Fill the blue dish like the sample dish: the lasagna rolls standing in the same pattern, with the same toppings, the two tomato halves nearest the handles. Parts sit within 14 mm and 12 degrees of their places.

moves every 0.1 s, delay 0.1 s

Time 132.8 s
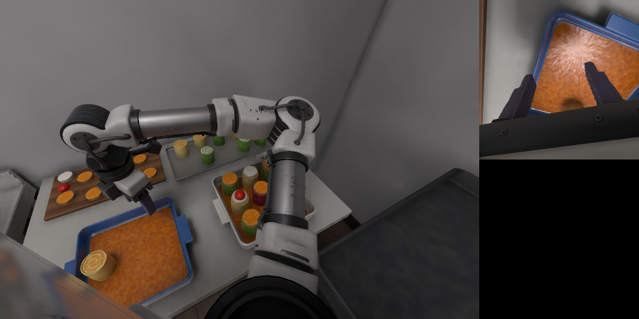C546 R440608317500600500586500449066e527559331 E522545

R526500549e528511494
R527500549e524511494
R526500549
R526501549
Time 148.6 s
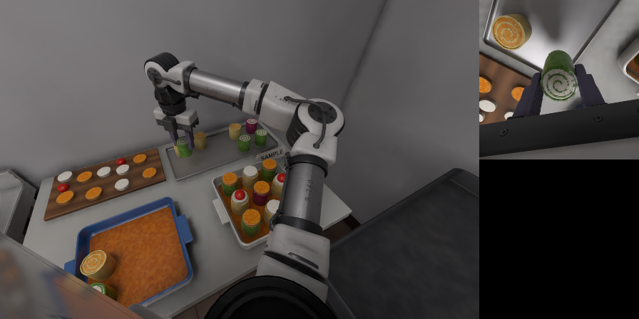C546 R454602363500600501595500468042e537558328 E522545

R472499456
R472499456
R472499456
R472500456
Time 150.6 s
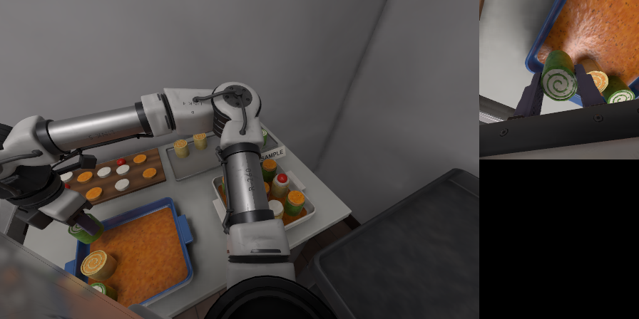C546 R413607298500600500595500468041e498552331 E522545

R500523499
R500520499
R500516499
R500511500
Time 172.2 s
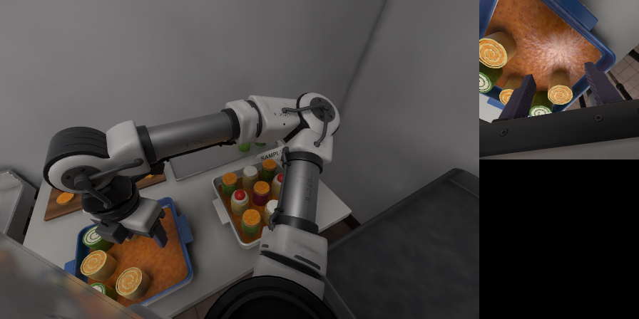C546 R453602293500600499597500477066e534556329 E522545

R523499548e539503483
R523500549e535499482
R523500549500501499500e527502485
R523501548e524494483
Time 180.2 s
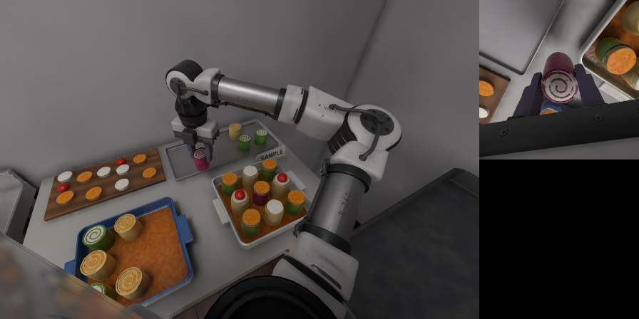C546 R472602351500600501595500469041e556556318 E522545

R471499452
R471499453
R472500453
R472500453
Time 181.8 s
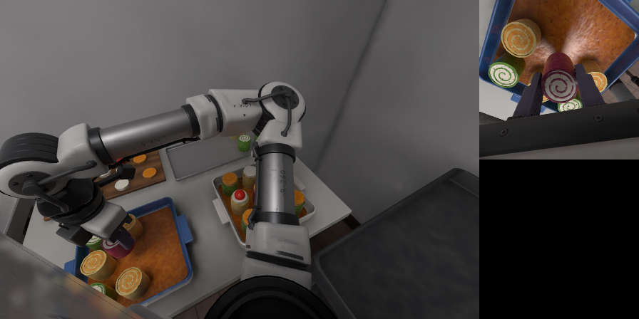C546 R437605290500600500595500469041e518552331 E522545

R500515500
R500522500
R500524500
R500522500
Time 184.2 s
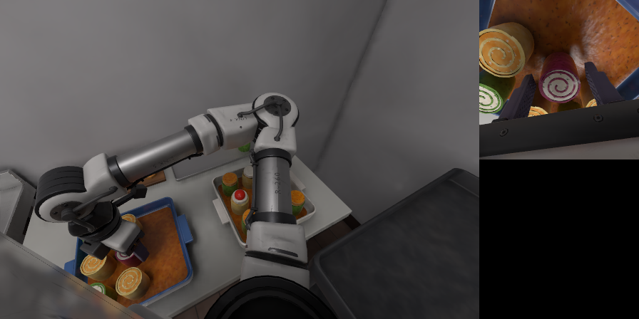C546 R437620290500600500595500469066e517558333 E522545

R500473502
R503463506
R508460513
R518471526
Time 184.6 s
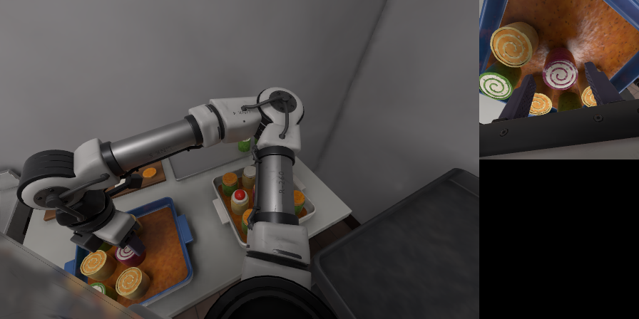C546 R437610291500600500595500469066e519554331 E522545

R526485538
R529495544
R530499544
R530500544
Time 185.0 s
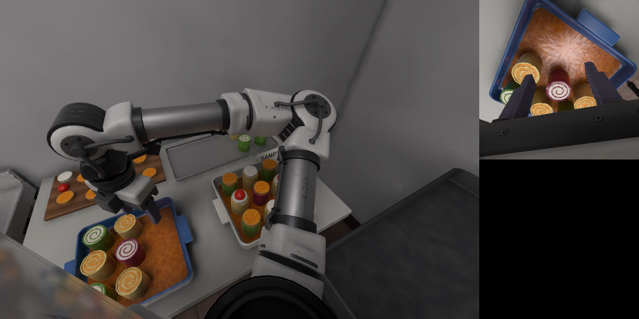C546 R445601303500600500595500469066e534555328 E522545

R530500545e535505486
R530500545e532496483
R530500544e527499485
R530501544
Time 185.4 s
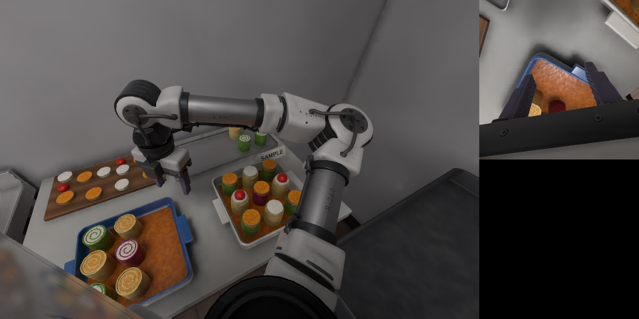C546 R460601325500600499595500469066e550558323 E522545

R529501545
R529501545e516493487
R530500544e513489487
R530499544e510497492
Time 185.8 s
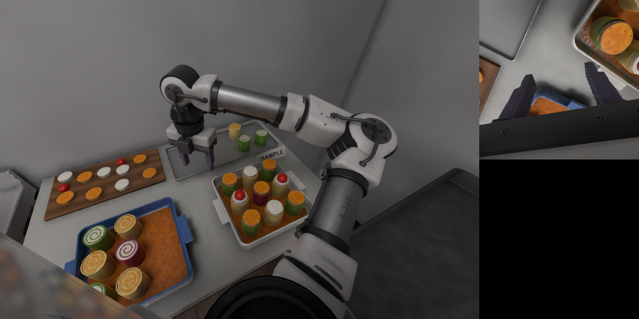C546 R473602345500600499595500469066e558559318 E522545

R530500545
R530501545
R530501544
R529503544
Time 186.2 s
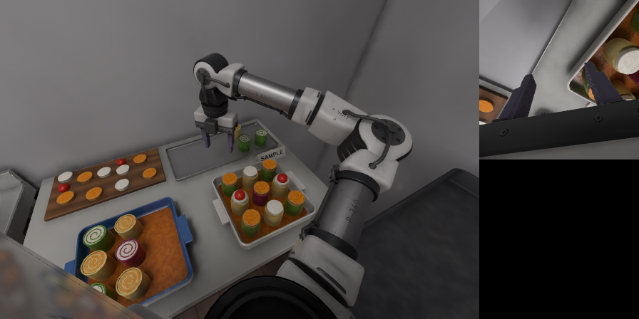C546 R484602362500600499595500469066e561560316 E522545

R529505544
R529508544
R527512542
R520517532
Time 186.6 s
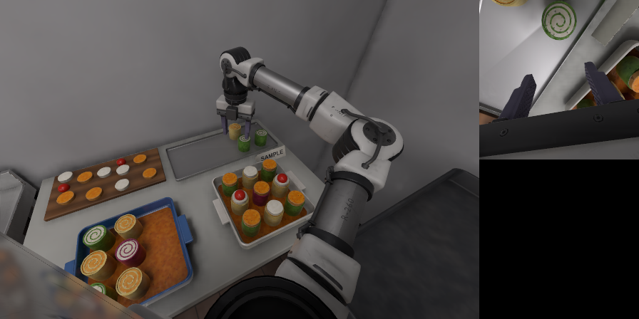C546 R499603383500600499595500469066e559562318 E522545

R512521520
R505514510
hold
hold
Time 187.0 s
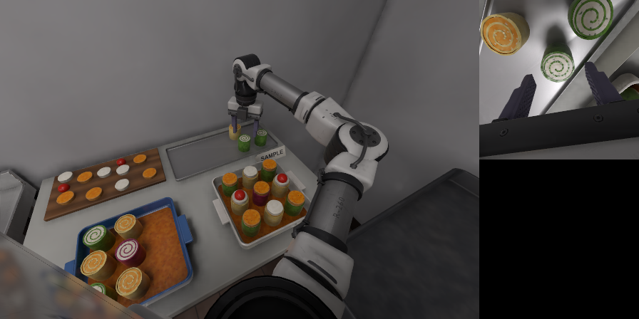C546 R505610393500600499595500469066e557566320 E522545

hold
R500510500500500500497
R499519500
R499521500
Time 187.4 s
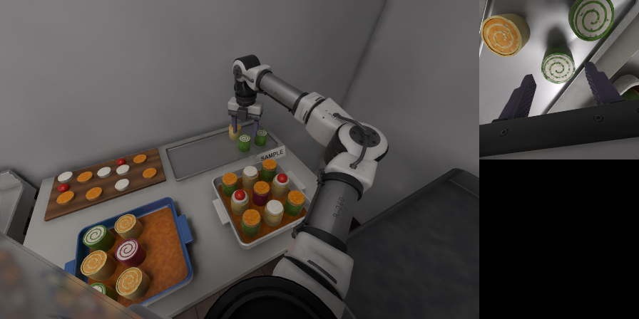C546 R505612393500600500595500469066e557567320 E522545

R499518500
R499515500
R499510500500500500497
R500505500
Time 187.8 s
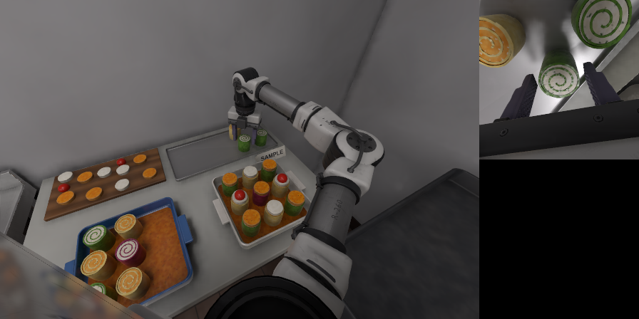C546 R505620393500600500595500469063e558571320 E522545

R500501500500500500497
R500500500
R500500500500500500497
hold
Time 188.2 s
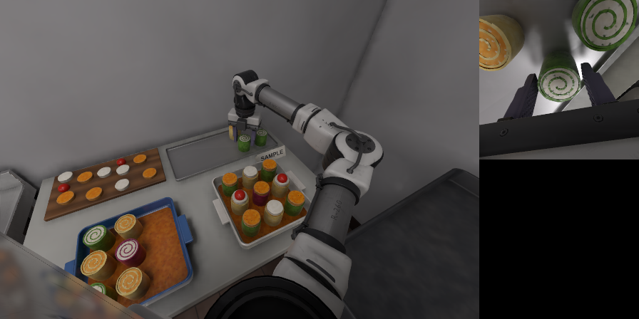C546 R505621393500600500595500469057e558571320 E522545

R500500500500500500497
hold
R500500500500500500497
hold
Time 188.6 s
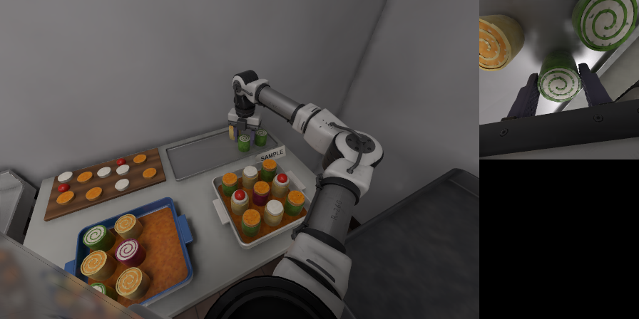C546 R505621393500600500595500469051e558571320 E522545

R500500500500500500497
hold
hold
R500500500500500500497
hold
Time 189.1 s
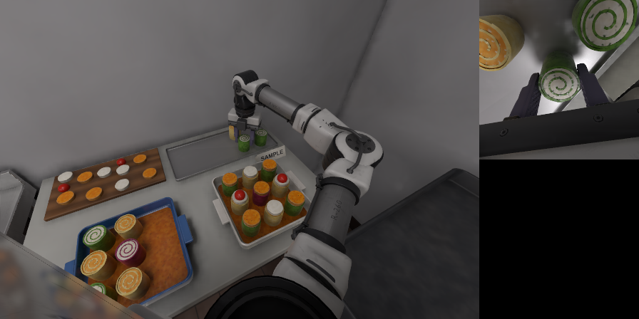C546 R505621393500600500595500469047e558571320 E522545

hold
R500489500500500500497
R498478498
R493468491
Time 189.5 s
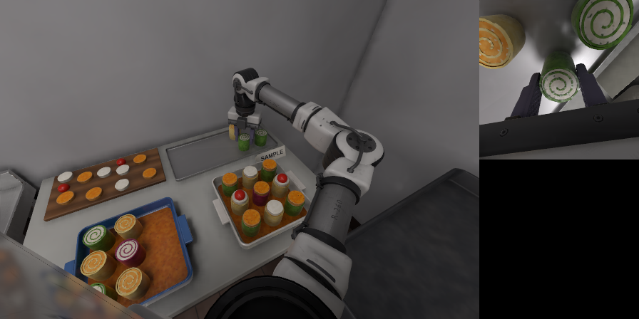C546 R505620393500600500595500469045e558571320 E522545

R486465482500500500497
R479470472
R473478465
R471486462500500500497
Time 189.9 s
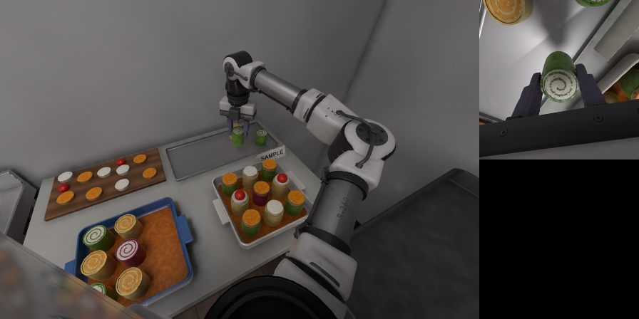C546 R497605384500600500595500469043e558564319 E522545

R470492460
R469496459
R469498459
R469499460
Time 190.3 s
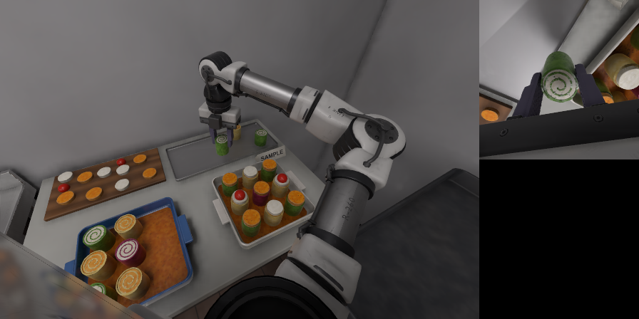C546 R485602367500600500595500469042e559560317 E522545

R468499460500500501497
R468500459
R469500459499500500500
R469499460
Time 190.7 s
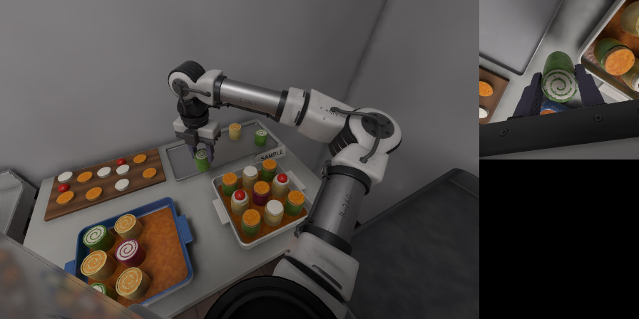C546 R471602349500600501595500469041e557558318 E522545

R469499460
R469500459
R469501459
R469501460
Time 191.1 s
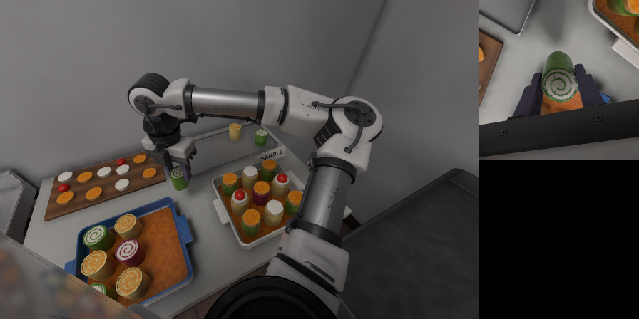C546 R458602331500600500595500469041e549554322 E522545

R470502461
R475504467
R481506475
R490504487
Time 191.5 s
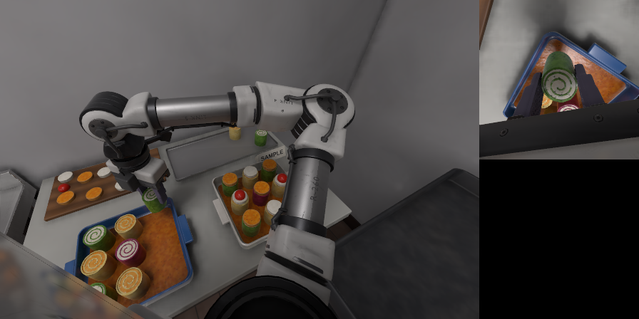C546 R446604316500600500595500469041e538550326 E522545

R497502496
R500500500
hold
R500501500
R500509500
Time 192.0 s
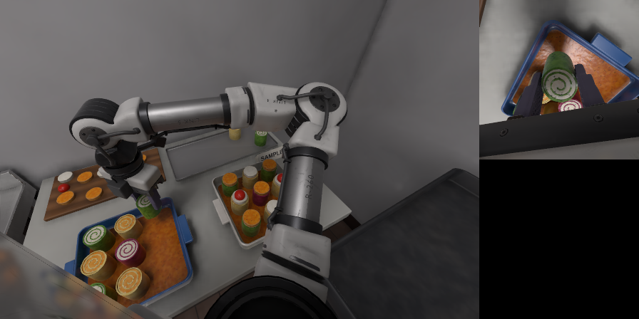C546 R444605314500600500595500469041e534550327 E522545

R500518500
R500524500
R500525500
R500521500
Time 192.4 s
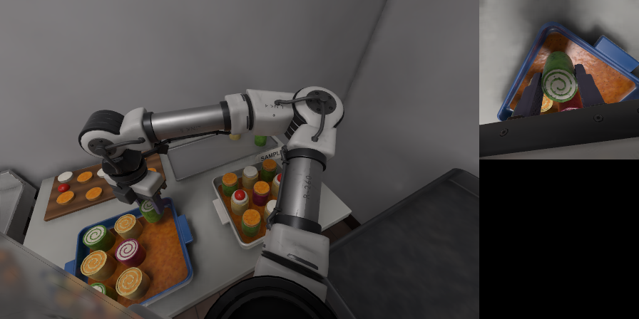C546 R444612314500600500595500469041e534553328 E522545

R500516500
R500511500
R500507500
R500504500
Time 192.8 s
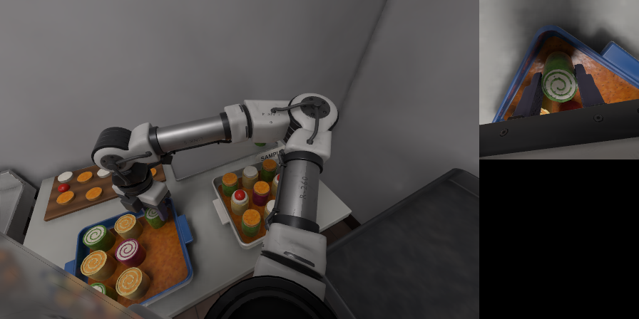C546 R445619314500600500595500469041e534556329 E522545

hold
hold
hold
R500500500
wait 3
R500500500500500500525
hold
hold
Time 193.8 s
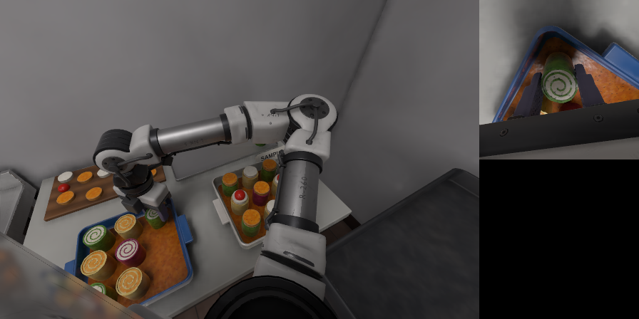C546 R444620314500600500595500469041e534556329 E522545

hold
hold
hold
hold
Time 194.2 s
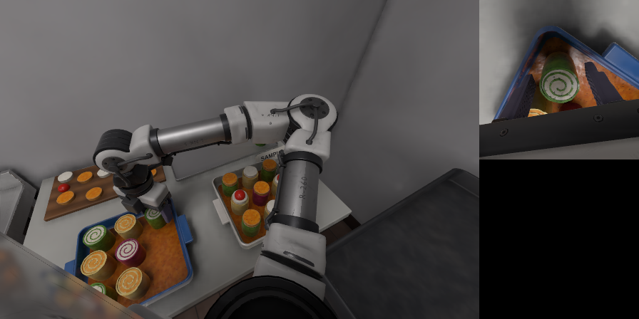C546 R444620314500600500595500469066e534556329 E522545

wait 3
R500487500
R501475502
R508473515
R516478531500501500500
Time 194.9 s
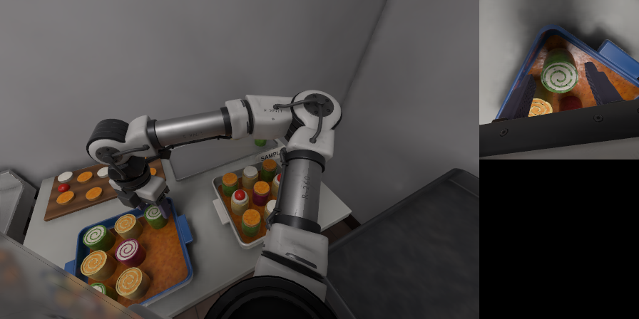C546 R445613315500600500595500469066e535554328 E522545

R522486542500502500500
R525494547
R526498548500501500500
R526500548500502500500
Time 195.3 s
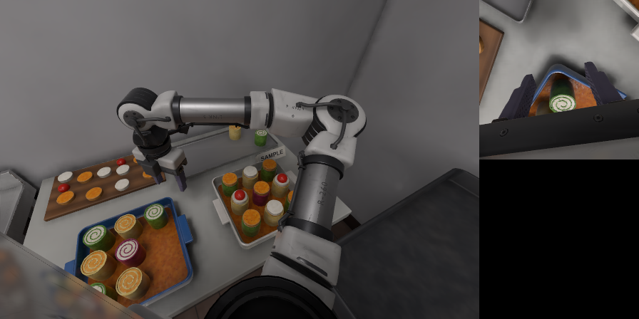C546 R454608333500600500594500467066e544555325 E522545

R526501549
R525501549501502499500
R525500548
R525500548501501500500
